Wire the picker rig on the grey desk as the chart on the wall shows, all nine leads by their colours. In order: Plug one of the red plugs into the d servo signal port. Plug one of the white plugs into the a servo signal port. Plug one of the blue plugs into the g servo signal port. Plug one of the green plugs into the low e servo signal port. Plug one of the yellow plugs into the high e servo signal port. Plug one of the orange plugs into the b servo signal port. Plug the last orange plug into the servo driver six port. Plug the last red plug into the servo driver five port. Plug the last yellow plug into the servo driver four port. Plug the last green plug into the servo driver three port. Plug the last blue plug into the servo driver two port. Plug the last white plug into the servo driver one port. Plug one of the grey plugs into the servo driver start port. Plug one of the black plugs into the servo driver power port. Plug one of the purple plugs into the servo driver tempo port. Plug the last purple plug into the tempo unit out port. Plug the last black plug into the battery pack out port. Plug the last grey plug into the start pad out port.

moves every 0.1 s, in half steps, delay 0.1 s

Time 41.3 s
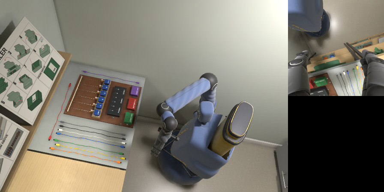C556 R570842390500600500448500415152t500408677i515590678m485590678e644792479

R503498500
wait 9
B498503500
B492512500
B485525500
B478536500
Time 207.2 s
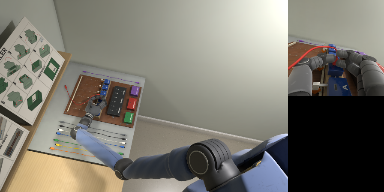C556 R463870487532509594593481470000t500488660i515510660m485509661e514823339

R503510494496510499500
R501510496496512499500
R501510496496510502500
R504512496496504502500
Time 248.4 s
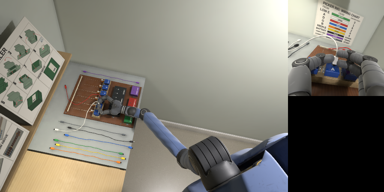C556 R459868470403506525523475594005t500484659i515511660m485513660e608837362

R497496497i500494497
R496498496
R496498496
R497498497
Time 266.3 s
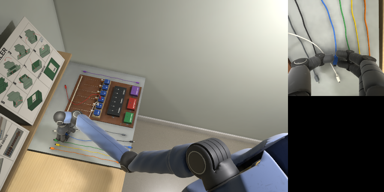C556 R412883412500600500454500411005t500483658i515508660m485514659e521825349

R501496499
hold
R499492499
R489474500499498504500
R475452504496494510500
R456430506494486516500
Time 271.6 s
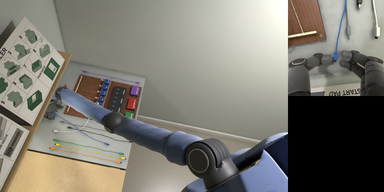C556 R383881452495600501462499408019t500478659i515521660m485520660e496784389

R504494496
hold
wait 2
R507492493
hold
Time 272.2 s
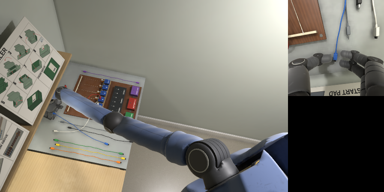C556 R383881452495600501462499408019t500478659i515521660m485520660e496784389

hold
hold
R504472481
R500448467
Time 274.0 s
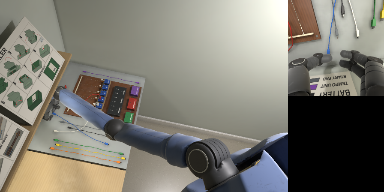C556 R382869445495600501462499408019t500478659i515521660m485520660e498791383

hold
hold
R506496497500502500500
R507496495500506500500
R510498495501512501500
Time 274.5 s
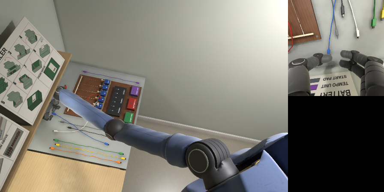C556 R382869444495600501460499408019t500478659i515521660m485520660e498792383

R513502495503518500500
R515506492504524498500
R519506491504530498500
R526510489504538498500
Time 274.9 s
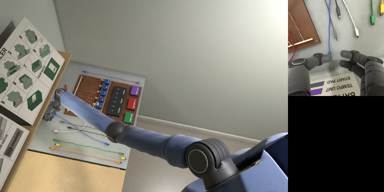C556 R385871444497600504445502417019t500478659i515521660m485520660e501797380

R531508487506544500500
R536512484506548500500
R543512483506552500500
R549512480506558500500
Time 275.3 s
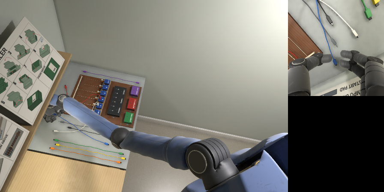C556 R392874441499600508419504441019t500478659i515521660m485520660e509807374

R554512477506562503500
R560512474506564503500
R568512470506568503500
R574508467504570504500
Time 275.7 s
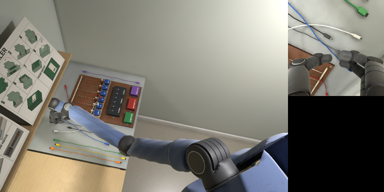C556 R405877436501599512401503486020t500478659i515521660m485520660e521818368

R581508466502572504500
R585506464502574504500
R588504461502574504500
R589502460502572504500e568538473
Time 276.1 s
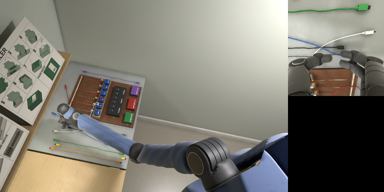C556 R422878428503599512408498539020t500478659i515521660m485520660e537829362

R590500458499572504500
R593496458499570504500
R592494460496568504500
R588492461496566504500
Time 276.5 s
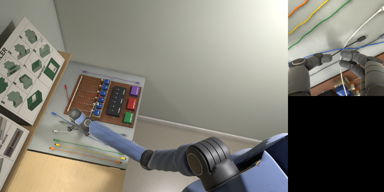C556 R441878420503600509440495580020t500478659i515521660m485520660e554837355

R585492461496562504500
R581490463494556503500
R574488465494552503500e553514478
R567486469496546502500e547510481
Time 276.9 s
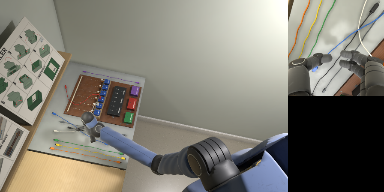C556 R458877412501600504479496598020t500478659i515521660m485520660e569841350

R558488472496540502500
R550488478496536502500
R542490479494528500500
R533490485497522500500
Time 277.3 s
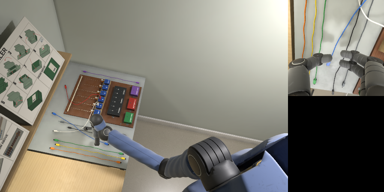C556 R468875406500600501505499600020t500478659i515521660m485520660e579842346

R524492489499514499500
R514494494499508499500
hold
hold
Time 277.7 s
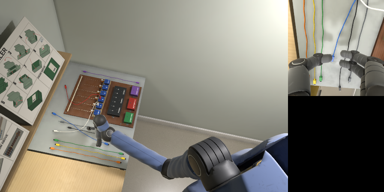C556 R471874405500600500513500599020t500478659i515521660m485520660e582843346

hold
hold
R503498500
R501500501
hold
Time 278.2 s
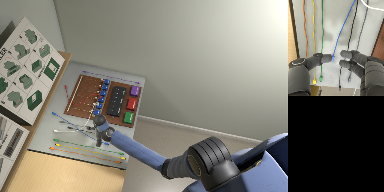C556 R471874405500600500513500599020t500478659i515521660m485520660e581843346

hold
R503498500
R503512500
R503526500
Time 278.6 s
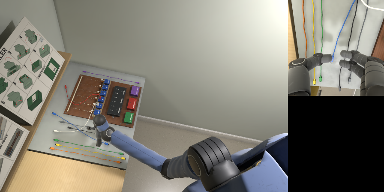C556 R471875405500600500513500599020t500478659i515521660m485520660e581843346

R504532498
R503528500
R501520499
R501512499
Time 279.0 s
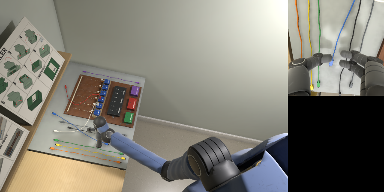C556 R471882405500600500513500599020t500478659i515521660m485520660e581843343

hold
hold
hold
R513476495502504504500
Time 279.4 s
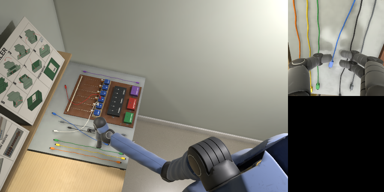C556 R471883405500600500513500599020t500478659i515521660m485520660e581843343

R521454492500508508500
R531438490500510511500
R534432490502510510500
R538430489502512510500
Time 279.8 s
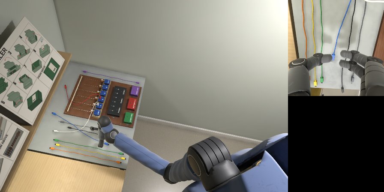C556 R476871404493600501519500598020t500478659i515521660m485520660e587844340

R538432489499512510500
R532440492500510508500
R525454493500508506500
R520470494500506503500
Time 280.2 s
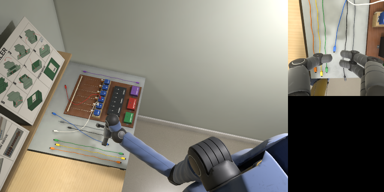C556 R483859402486599503527501596020t500478659i515521660m485520660e593844339

R513480495499504501500
hold
R503494500500500500500
hold
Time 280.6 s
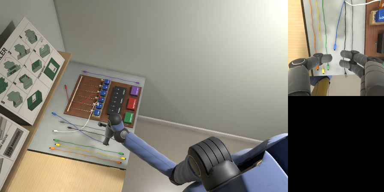C556 R484857401486599503528502596020t500478659i515521660m485520660e594844339

hold
R500518497500498497500
R496540496500496494500
R493556496500494492500
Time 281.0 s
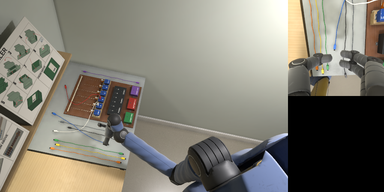C556 R484861401488599502527501596020t500478659i515521660m485520660e594844339

R491562498498494490500
R490564496498494490500
R490562496500492492500
R494554497500494492500
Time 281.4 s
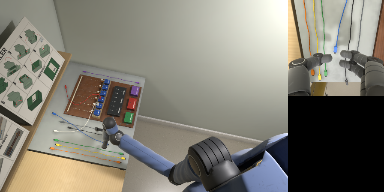C556 R481876401496600501522500598020t500478659i515521660m485520660e592844339

R497542497500496494500
R499526499500496497500
R499514499
hold
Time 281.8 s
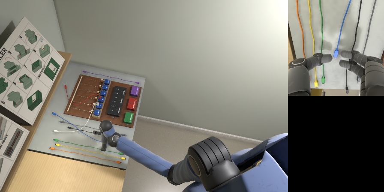C556 R480883400499600500519500598020t500478659i515521660m485520660e591844339

R503500500500500500500
hold
hold
hold
R499498499
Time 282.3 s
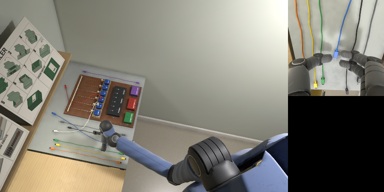C556 R480883401499600500519500598020t500478659i515521660m485520660e591844338

R496500499
R493502502
R493502502
R493502502
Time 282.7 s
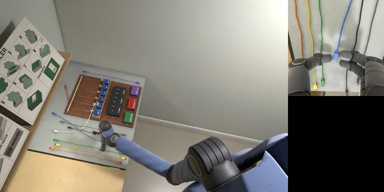C556 R479884401499600500519500598020t500478659i515521660m485520660e589844339

R493502502
R493502502501502499500
R494502500
R500504500500500500500
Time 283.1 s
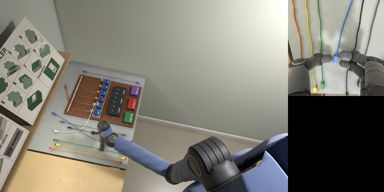C556 R477885401500600501520499598020t500478659i515521660m485520660e588844340

R504504498
R506504497
R507504498
R507504498
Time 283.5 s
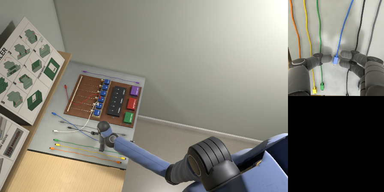C556 R477887401500600500520500598020t500478659i515521660m485520660e588844339

R507504498
R507504498
R507504498
R507504498
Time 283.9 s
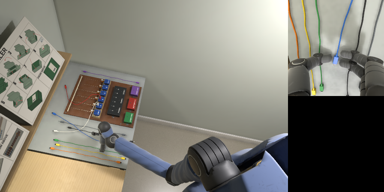C556 R478888401500600500520500598019t500478659i515521660m485520660e589844338

R501496499
hold
hold
R503498500
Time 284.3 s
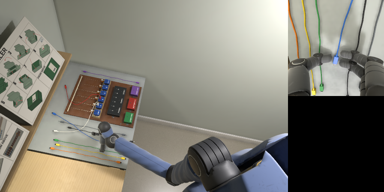C556 R478888401500600500520500598019t500478659i515520660m485520660e589844338

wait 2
R501500499t500505500i500497500m500497500
Rt500506500i500495500m500495500
R501502499m500495500
Rt500504500i500495500m500495500
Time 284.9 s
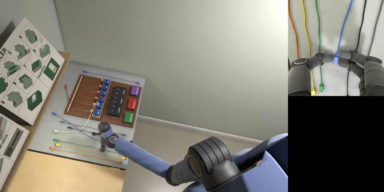C556 R478888401500600500520500598010t500484658i515517660m485516660e589844338

Ri500496500m500495500
R501502499t500498500i500496500m500501500
Ri500495500m500501500
Rt500500499i500499500m500499500
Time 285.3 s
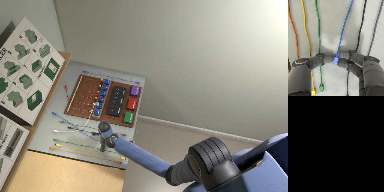C556 R478888401500600500520500598008t500483658i515513660m485515660e589844338

Rt500503499i500499499m500497499
Rt500505499i500499499m500496499
R501498499t500505498i500498499m500496499
R503492500
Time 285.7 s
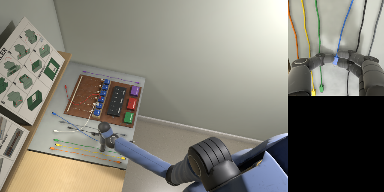C556 R478889401500600500520500598006t500485658i515513659m485514659e589844338

R503486500m500496499
R503480500
R501476499t500504498
R501474499
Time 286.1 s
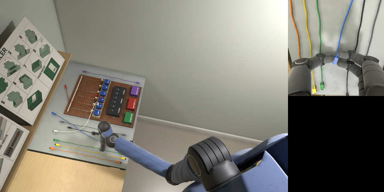C556 R478885401500600500520500598006t500485658i515513659m485514660e589844339

hold
R503492500
hold
hold
R490478505507498510500
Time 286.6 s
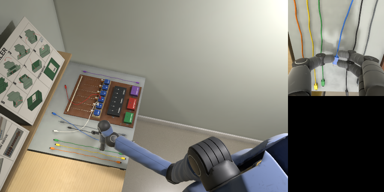C556 R478883401500600500520500598006t500485658i515513659m485514660e589844340

R478456512516498518500
R467434521525498529500
R462424530530498536500
R461416540536498541500
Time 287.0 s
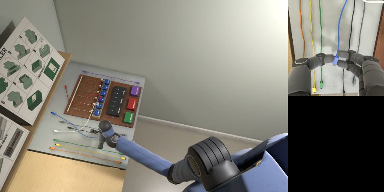C556 R473876404488599511519492598006t500485658i515513659m485514660e591844339

R461414548539498544500
R464414559540500545500e483508386
R469420566540502545500e471506370
R477426574540502545500e458500371
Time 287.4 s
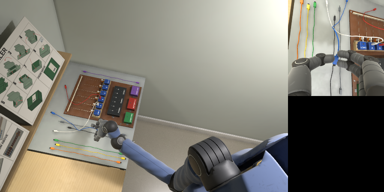C556 R463856417457582537524471593006t500485658i515513659m485514660e590846319

R485434578537500545500e458496396
R491440587534500545500e478496447
R495446599534498545500
R504458610533494547500
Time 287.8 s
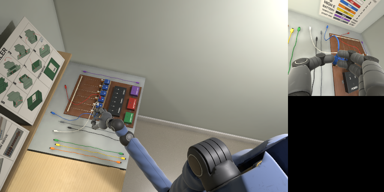C556 R458841435436555555536458584006t500485658i515513659m485514660e585845308

R510470618529490546500
R516486621523486543500
R520500622519482539500
R523520622513478533500
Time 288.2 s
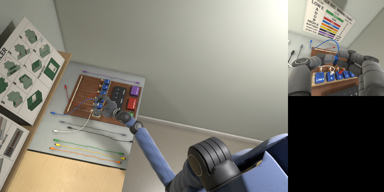C556 R459836460421523556543455578006t500485658i515513659m485514660e592845327

R525536621505474530500
R524552615498470523500
R524566607492468517500
R518574587486470512500
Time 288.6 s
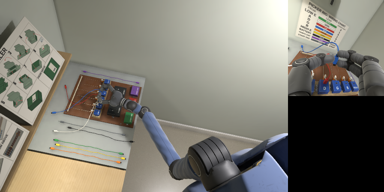C556 R463844485409505540535461585006t500485658i515513659m485514660e597840359

R511576565482472505500
R505568542483478501500
R500556524486484498500
R498538509490490496500
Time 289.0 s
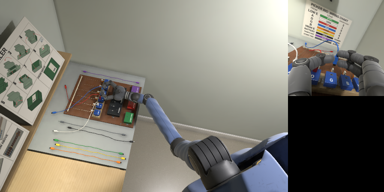C556 R464860497403504523521472594006t500485658i515513659m485514660e596830382

R497520503493494496500
R500508500497496497500
hold
R501498499
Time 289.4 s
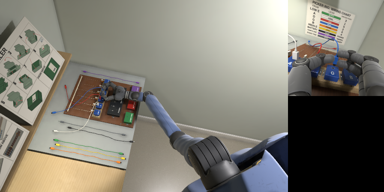C556 R464865498402506518516476596006t500485658i515513659m485514660e596828387

hold
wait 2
R499496499
R497496497
hold
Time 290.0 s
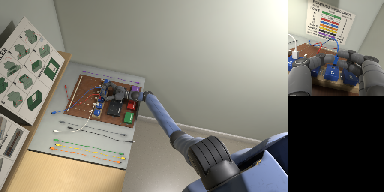C556 R463865498402506518516476596006t500485658i515513659m485514660e596828387

hold
hold
R501500499
R501504499
R503506497
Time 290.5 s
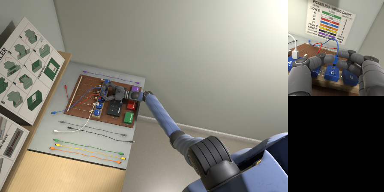C556 R464866498402506518516476596006t500485658i515513659m485514660e596828387

R503508497
R503506497
R501504499
R501502499
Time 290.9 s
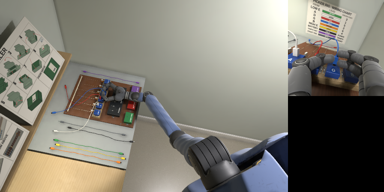C556 R464867498402506518516476596006t500485658i515513659m485514660e596828387

R501502499
R500502497
R500496497
hold
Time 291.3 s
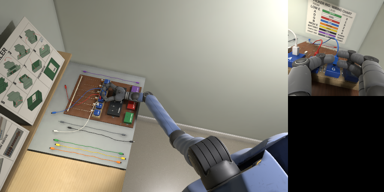C556 R464868498402506518516476596006t500485658i515513659m485514660e595827388

hold
hold
hold
hold
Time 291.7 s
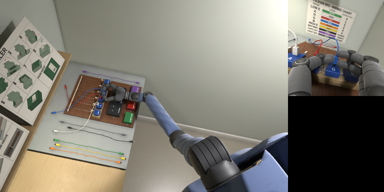C556 R464868498402506518516476596006t500485658i515513659m485514660e596827387

hold
R499496499t500506497i500495498m500494497
R497496497
R496496499t500507497
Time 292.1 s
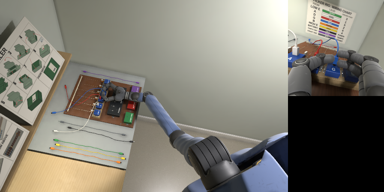C556 R464868498402506518516476596005t500485658i515512660m485514660e595827388

Rm500493497
R497498497
hold
R499498499
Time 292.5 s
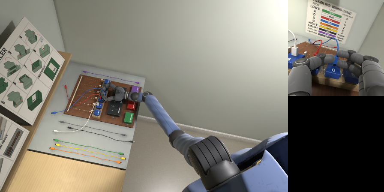C556 R463868498402506518516476596005t500486658i515512660m485514660e595827388

R499498499
R497498497
R497498497
R497498497
